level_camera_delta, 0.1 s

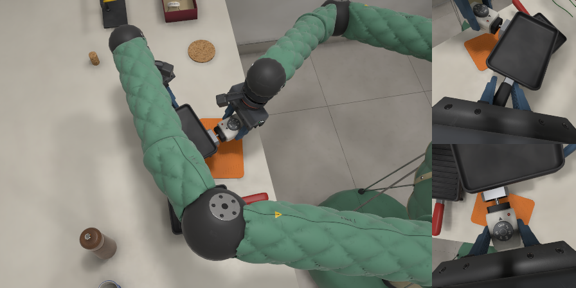R 83 912 452, -28 95 -12, -51 -4 86, 54. L -91 902 493, 42 82 -39, -67 -1 -74, 30. Camera 1017, 4 92 40, 100 -4 0

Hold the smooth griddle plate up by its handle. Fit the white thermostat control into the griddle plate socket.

R493501500490504496490 L505501501499493498470
